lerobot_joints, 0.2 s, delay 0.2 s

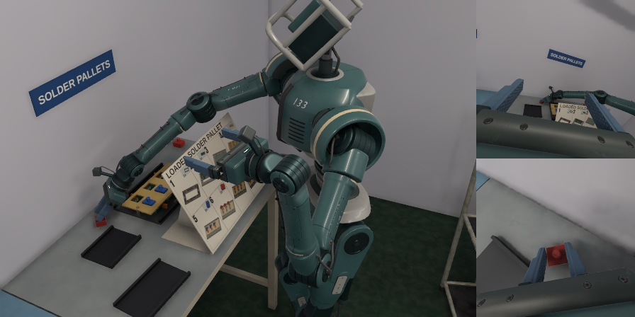R joints 73 14 -107 36 73 -26 -144, 732 -178 40, 65 8 -75, 11 -99 -1, 33. L joints 38 34 30 121 -83 91 -4, 409 276 512, 60 -80 -7, -79 -60 10, 110. Torso joints 498. Base. Camera 536 1130 1041, -18 -82 -55, -97 24 -4
{"right_j1.pos": 72.8, "right_j2.pos": 13.8, "right_j3.pos": -107.2, "right_j4.pos": 36.3, "right_j5.pos": 72.6, "right_j6.pos": -26.2, "right_j7.pos": -144.1, "right_grip.pos": 30, "left_j1.pos": 38.0, "left_j2.pos": 33.9, "left_j3.pos": 29.7, "left_j4.pos": 121.4, "left_j5.pos": -83.2, "left_j6.pos": 90.7, "left_j7.pos": -4.4, "left_grip.pos": 100, "t1.pos": 497.8, "forward.pos": 0.0, "left.pos": 0.0, "turn_left.pos": 0.0}

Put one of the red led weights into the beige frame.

{"right_j1.pos": 72.8, "right_j2.pos": 14.0, "right_j3.pos": -107.2, "right_j4.pos": 36.5, "right_j5.pos": 72.4, "right_j6.pos": -26.2, "right_j7.pos": -143.9, "right_grip.pos": 0, "left_j1.pos": 38.0, "left_j2.pos": 33.9, "left_j3.pos": 29.7, "left_j4.pos": 121.4, "left_j5.pos": -83.2, "left_j6.pos": 90.7, "left_j7.pos": -4.4, "left_grip.pos": 100, "t1.pos": 497.8, "forward.pos": 0.0, "left.pos": 0.1, "turn_left.pos": 0.0}
